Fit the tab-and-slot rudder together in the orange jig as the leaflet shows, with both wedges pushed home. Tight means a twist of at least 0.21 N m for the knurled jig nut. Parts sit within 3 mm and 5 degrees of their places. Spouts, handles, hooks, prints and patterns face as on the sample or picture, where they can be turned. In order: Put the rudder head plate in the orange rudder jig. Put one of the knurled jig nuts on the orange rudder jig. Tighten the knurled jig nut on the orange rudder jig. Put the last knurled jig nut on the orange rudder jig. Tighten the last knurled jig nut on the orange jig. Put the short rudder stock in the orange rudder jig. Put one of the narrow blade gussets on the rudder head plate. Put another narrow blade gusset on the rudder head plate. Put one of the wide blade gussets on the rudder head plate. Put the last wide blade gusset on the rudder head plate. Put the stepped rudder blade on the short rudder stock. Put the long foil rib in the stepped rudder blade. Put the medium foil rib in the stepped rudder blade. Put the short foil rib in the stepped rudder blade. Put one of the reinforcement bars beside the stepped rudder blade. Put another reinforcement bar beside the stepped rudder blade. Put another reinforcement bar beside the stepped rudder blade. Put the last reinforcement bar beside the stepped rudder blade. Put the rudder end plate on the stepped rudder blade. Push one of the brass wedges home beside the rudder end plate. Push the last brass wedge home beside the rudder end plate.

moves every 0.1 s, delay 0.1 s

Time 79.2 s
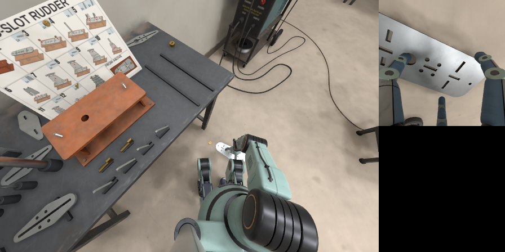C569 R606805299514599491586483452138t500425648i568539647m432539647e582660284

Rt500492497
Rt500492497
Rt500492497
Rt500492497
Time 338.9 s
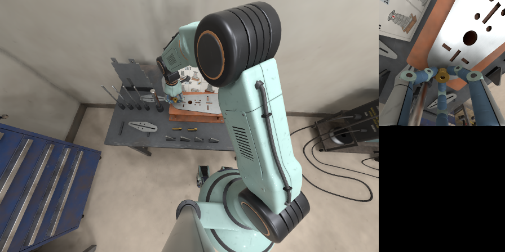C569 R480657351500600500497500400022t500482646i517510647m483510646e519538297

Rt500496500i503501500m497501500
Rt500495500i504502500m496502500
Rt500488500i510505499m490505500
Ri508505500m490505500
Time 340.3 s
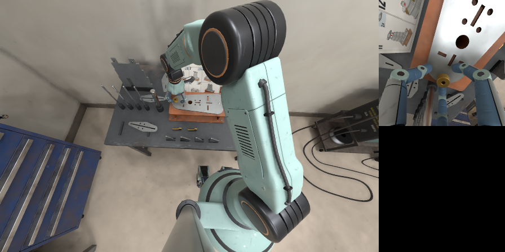C569 R484657354500600499487499401051t500469647i527516647m468520648e521538298

R519501511m509493498
R522501500m511494498
R518500490m510497498
R509500483
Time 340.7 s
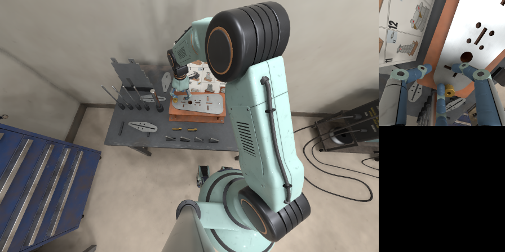C569 R490657358500600499487499401047t500469647i527516647m471512646e524538300

R499501480m504503500
R489501483m500505501
R482501489m497506502
R479501499m493505502
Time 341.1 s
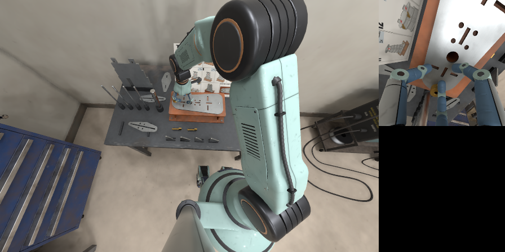C569 R491657351500600500487500401040t500469647i527516647m482512644e524535297

R481502509m489504503
R489501518m487501503
R498500523m485496503
R509501521m489488501
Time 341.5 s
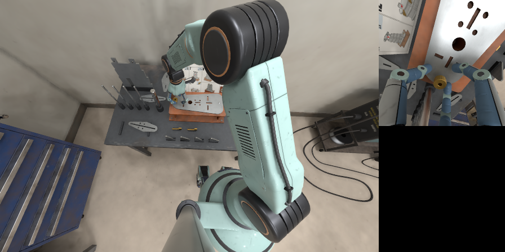C569 R485657353500600499488499401049t500469647i527516647m479528646e521538298

R519501514m498484499
R523501503m507486498
R520500492m512491498
R510500483m512496498
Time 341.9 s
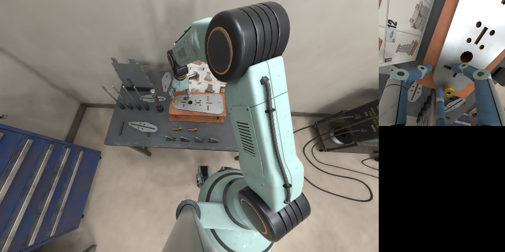C569 R490657358500600499487499401053t500469647i527516647m462514647e524539300

R500501480m510500499
R489501482m506505500
R481501488m501509502
R478502498m494511504
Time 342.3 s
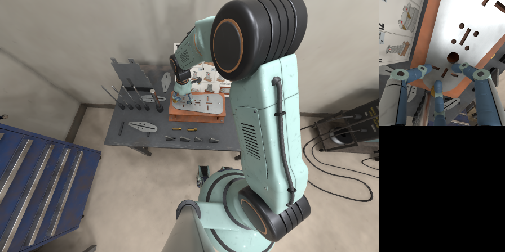C569 R491657352499600500487500401039t500469647i527516647m480504643e524535297

R480503508m487510506
R487503517m480509507
R497503522m475505508
R507504522m472498507
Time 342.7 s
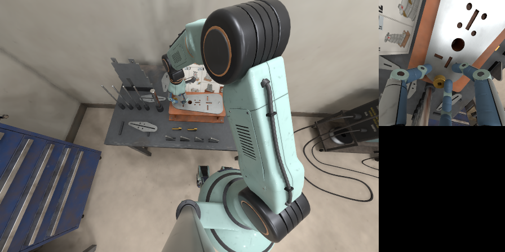C569 R485657353500600499488499401043t500469646i527516647m492524641e521537299

R514504517m470490507
R516504509m473484506
R515505500m477479505
R507505490m479478503
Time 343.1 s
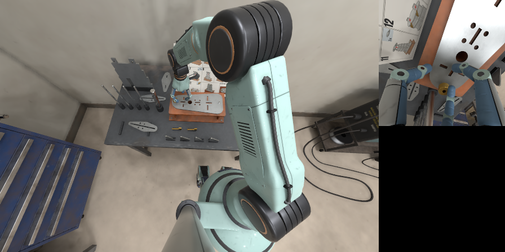C569 R491656357499600498489498401054t500469646i527516647m478536645e524538300

R497505484m484482501
R486505485m485487500
R479504491m485491501
R476503501m482493502
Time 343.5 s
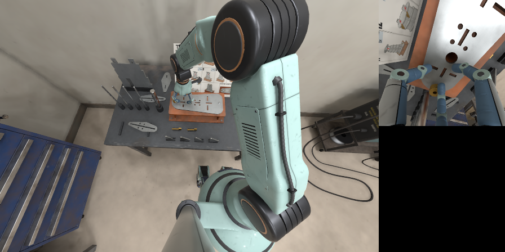C569 R491657351499600499488499401045t500469647i527516647m475514646e524535297

R478503512m480494502
R487502521
R500501522m500497499
R512500516m512505499
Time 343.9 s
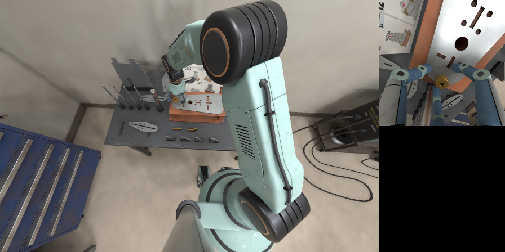C569 R484658354500600499488499401055t500469647i527516647m457508648e521538298

R518500509m515507499
R519500500m511504499
R517500491m507503499
R510501483m505502500
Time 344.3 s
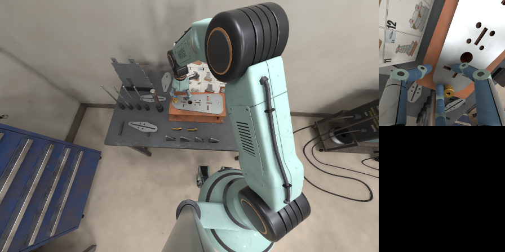C569 R490657358500600500487499401049t500469647i527516647m467512647e524539300

R498501480m506507500
R473501483m502510501
R454501490m497512503
R462502496m486511506
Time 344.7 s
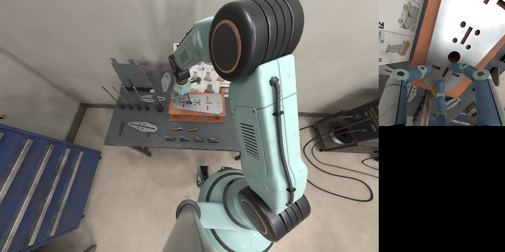C569 R489657352499600499486499401037t500469647i527516647m487510642e523536298

Rm475508509
R496502501m483501504
Rm495497500
Rm500494499
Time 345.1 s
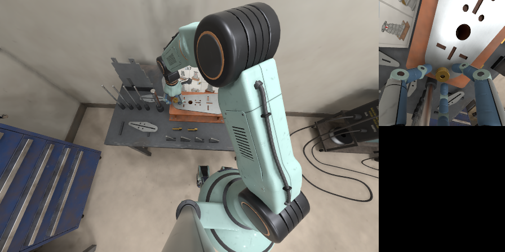C569 R480658351500600499487499401049t500469646i527516647m472522647e519538297

hold
R504501502
R512501505501500500500
R514501511
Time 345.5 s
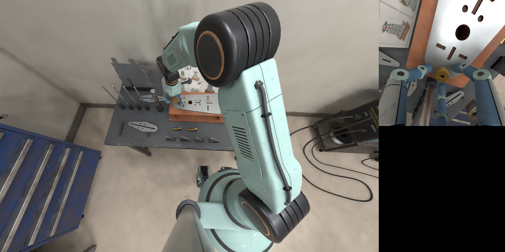C569 R481657351500600499487499401047t500469647i527516647m472516647e519538297

R510500517
R510500518m504497499
R516501514m507494499
R521501505m510495498
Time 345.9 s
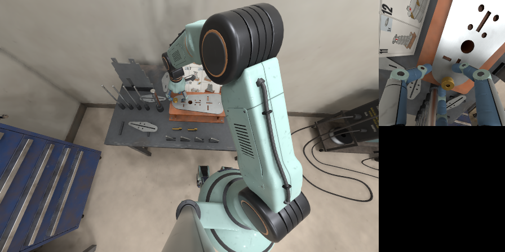C569 R485657357500600500487500401052t500469647i527516647m466519648e521539300

R521501495m509497499
R514501486m508500499
R504501480
R493501481m502504500
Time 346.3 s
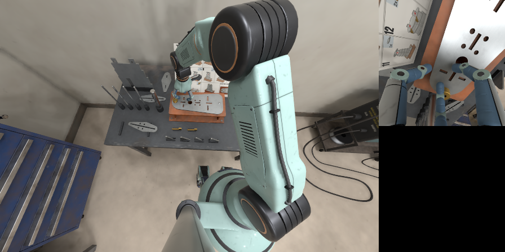C569 R493658356500600500487500401044t500469647i527516647m475511646e525537299

R484501485m498506501
R479501494m494507502
R478501504m490506503
R484502513m488506503
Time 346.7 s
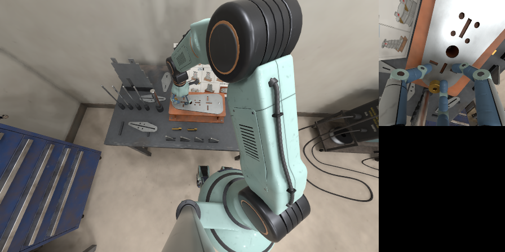C569 R488657351500600500487500401040t500469647i527516647m485515644e523535297

R493501521m484499504
R504501522m485491503
R515501518m492485501
R521501507m503484499
